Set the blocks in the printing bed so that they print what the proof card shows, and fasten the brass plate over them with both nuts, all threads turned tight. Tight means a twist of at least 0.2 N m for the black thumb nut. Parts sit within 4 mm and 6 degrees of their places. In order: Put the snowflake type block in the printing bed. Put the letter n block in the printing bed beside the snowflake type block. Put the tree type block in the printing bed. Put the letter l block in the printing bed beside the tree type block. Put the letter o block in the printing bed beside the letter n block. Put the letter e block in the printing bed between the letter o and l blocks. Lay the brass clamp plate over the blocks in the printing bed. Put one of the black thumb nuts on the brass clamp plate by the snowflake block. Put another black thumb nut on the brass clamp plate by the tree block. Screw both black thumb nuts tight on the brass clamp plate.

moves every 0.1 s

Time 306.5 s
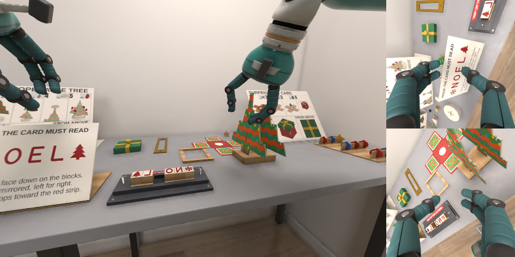C512 R533508334485583553582540460040t500471645i512528646m488528646e616464293 L429495309492585552530552420040t500529646i512472647m488472646e372452239

L485491498504499502500
L492495499
hold
hold
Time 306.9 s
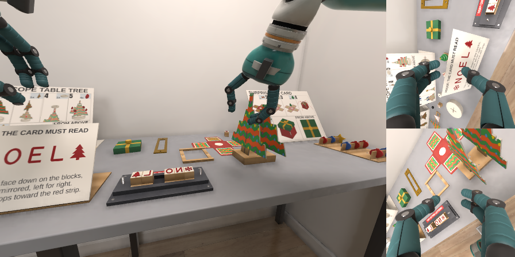C512 R533508334485583553582540460040t500471645i512528646m488528646e616464293 L426493309490583554530555422040t500529646i512472647m488472646e371450234

L500500501500499500500
hold
L500500500
hold
B501498506
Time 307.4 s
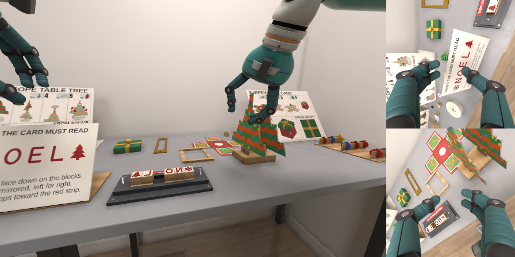C512 R533508334485583553582540460040t500471645i512528646m488528646e616464293 L426493309490583554531555422040t500529646i512472647m488472646e371450234

B501492516
B502486528
B503480540
B505476550
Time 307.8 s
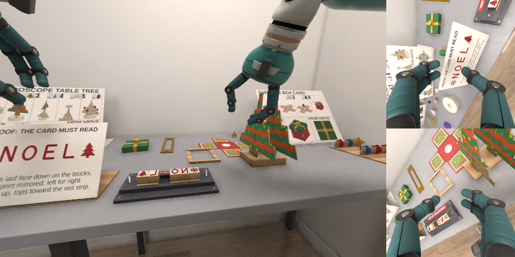C512 R533508334485583553582540460040t500471645i512528646m488528646e616464293 L426493309490583555531555422040t500529646i512472647m488472646e371450234

B506472558
B506469564
B506466569
B507465572
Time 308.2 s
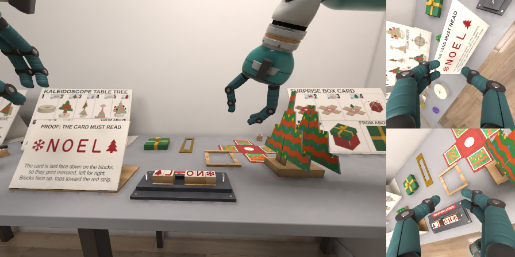C512 R533508334485584553582540460040t500471645i512528646m488528646e615464297 L426493309490583554531555422040t500529646i512472647m488472646e372450231

B507465572
B507466570
B507468566
B506471560
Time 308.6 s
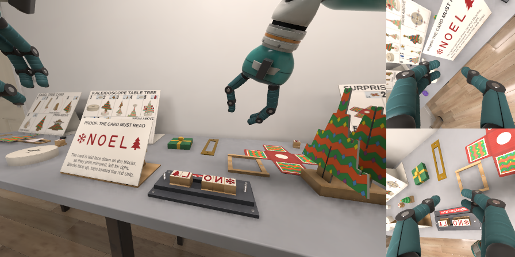C512 R533508334485584553582540460040t500471645i512528646m488528646e616464293 L426493309490583555531555422040t500529646i512472647m488472646e371450234

B505476551
B503480541
B502485530
B501491519
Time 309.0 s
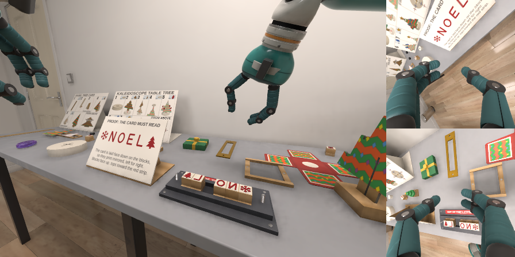C512 R533508334485584553582540460040t500471645i512528646m488528646e616464293 L426493309490583554531555422040t500529646i512472647m488472646e371450234

hold
hold
hold
hold
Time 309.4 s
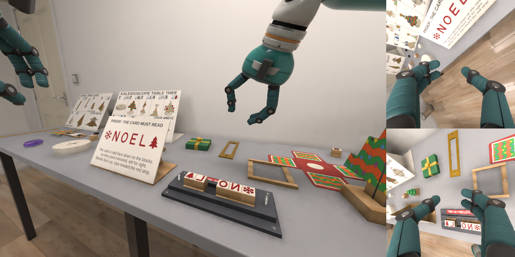C512 R533508334485583553582540460040t500471645i512528646m488528646e616464293 L426493309490583554531555422040t500529646i512472647m488472646e371450234

hold
hold
hold
R505501504500503501500i500499500
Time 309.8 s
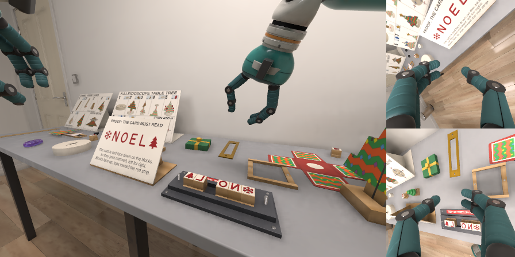C512 R533508334485583553582540459040t500471645i512528646m488528646e616464293 L426493309490583554531555422040t500529646i512472647m488472646e371450234

R512503510499506502500t500504499i500497499m500497499
R522507520498511504500t500499500i500500501m500500501
R530510528498516505500t500503500i500498500m500498500
R538511532498520506500t500499501i500500501m500500501
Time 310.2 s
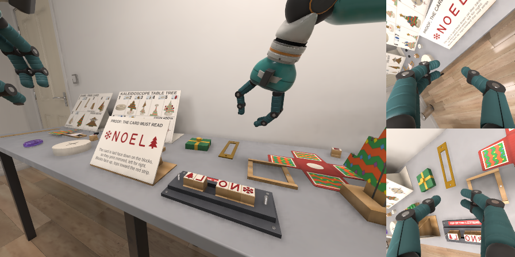C512 R542511342489584553572543446038t500472645i512527647m488527647e620464289 L426493309490583554531555422040t500529646i512472647m488472646e371450234

R542512533497522507500
R545513532498523508500
R546513530499523507500
R547512526499523507500
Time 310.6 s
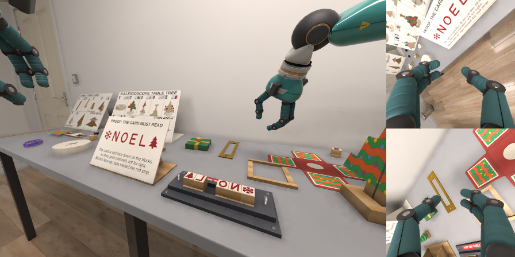C512 R561516356498585552545547424038t500472646i512527647m488527647e624464284 L426493309490583554531555422040t500529646i512472647m488472646e371450234

R549513524499524507500e507496491
R551513520499524507500e506494490
R552513517499524507500
R553514513497524507500
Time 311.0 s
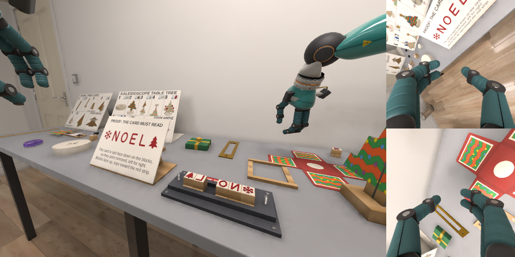C512 R587523366509587549505548413038t500472646i512527647m488527647e627462279 L426493309490583554531555422040t500529646i512472647m488472646e371450234

R553513511495524507500
R553512508493525507500
R553512505490524506500
R553513502487524505500
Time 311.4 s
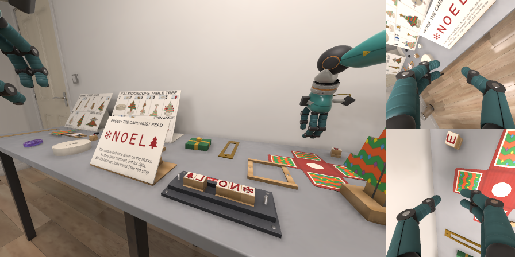C512 R607527368514592535473538412038t500472646i512527647m488527647e628463279 L426493309490583554531555422040t500529646i512472647m488472646e371450234

R552512500486524505500
R549511498486523503500
R544509497486520501500
R534507497488515500500
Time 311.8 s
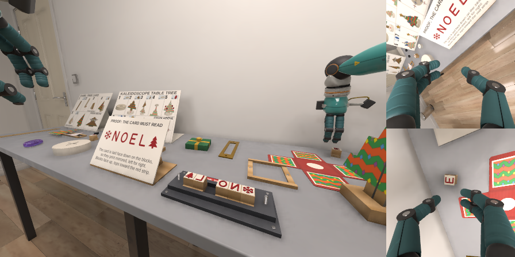C512 R630533367517598507440515421038t500472646i512527647m488527647e622470287 L426493309490583554531555422040t500529646i512472647m488472646e371450234

R524505498491511500500
R514503499495507499500
R507502499498504499500
hold
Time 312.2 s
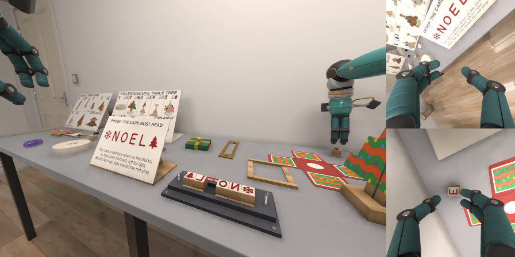C512 R636534366517599498433510426038t500472646i512527647m488527647e617472293 L426493309490583554531555422040t500529646i512472647m488472646e371450234

R501500500
hold
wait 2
R500504499499500500500t500501500m500499500
R501510498
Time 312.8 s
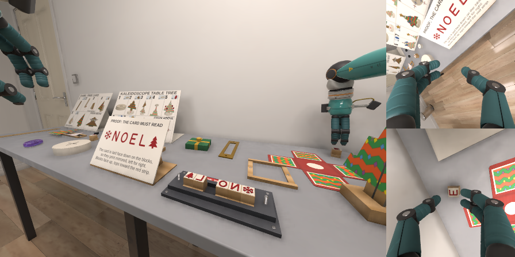C512 R636535366517598498433510426037t500472646i512527647m488527647e617473293 L426493309490583554531555422040t500529646i512472647m488472646e371450234

R501516498499500499500
R500520499
R499518499
R500513499t500504500i500495500m500495500
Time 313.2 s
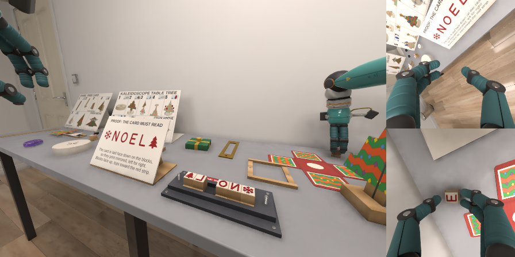C512 R636542365518598497433510426036t500473646i512527647m488526647e616476293 L426493309490583554531555422040t500529646i512472647m488472646e371450234

R500508500t500505500i500494500m500494500
R500505500t500505500i500494500m500494500
Rt500505500i500494500m500495500
Rt500504499i500496499m500496499
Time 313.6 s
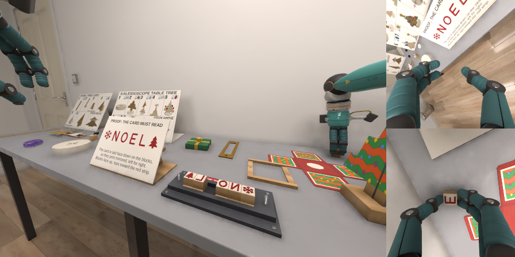C512 R636545365518598497433510426025t500478646i512521647m488520647e616477293 L426493309490583554531555422040t500529646i512472647m488472646e371450234

Rt500507498i500494498m500494498
Rt500510496i500492497m500492497
R500499500t500509497i500493498
R500494500t500509497i500493498
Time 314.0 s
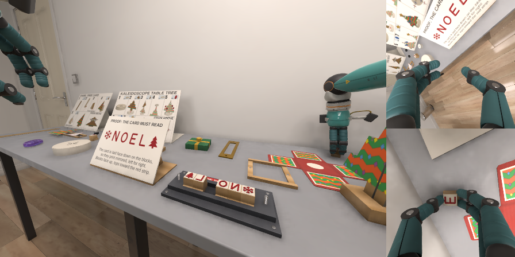C512 R636544365518598497433510426022t500480645i512519647m488519646e616477293 L426493309490583554531555422040t500529646i512472647m488472646e371450234

R500487500500499500500t500510497i500492498m500492498
R496476502502496500500
R490470504506491499500
R480474508512483497500
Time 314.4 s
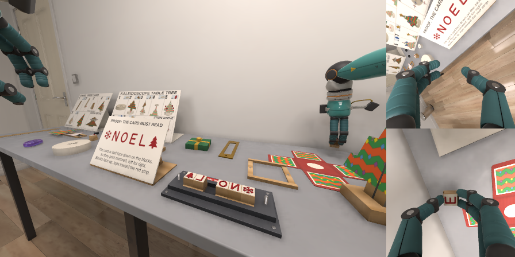C512 R633534367519598506441516421022t500480645i512519647m488519647e619472290 L426493309490583554531555422040t500529646i512472647m488472646e371450234

R471483510516475495500t500508497i500493497
R462488507516469493500t500508498m500493498
R455490502514466492500t500507498i500493498
R450493495509464491500
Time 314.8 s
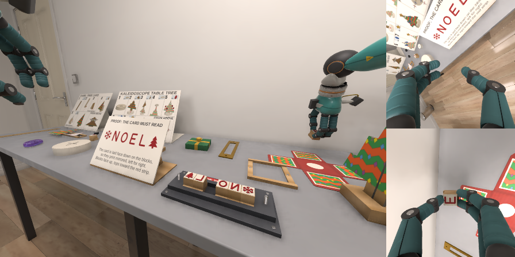C512 R616529370520591536485539409022t500480645i512519647m488519647e628465279 L426493309490583554531555422040t500529646i512472647m488472646e371450234

R448496489505463490500
R447498484501464490500i500494498e502490494
R447499480498465490500m500494498
R447499479498465490500
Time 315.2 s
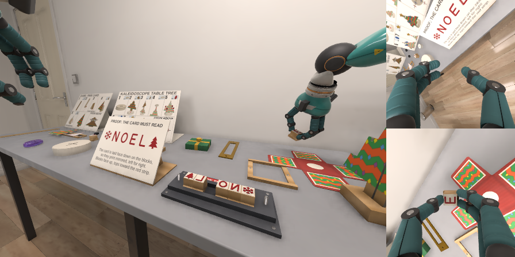C512 R592528362511588546541538417022t500480645i512519647m488519647e629461276 L426493309490583554531555422040t500529646i512472647m488472646e371450234

R448500478498465490500t500507498
R448500477499465490500
R448500478500466489500
R448501478500466489500i500495498
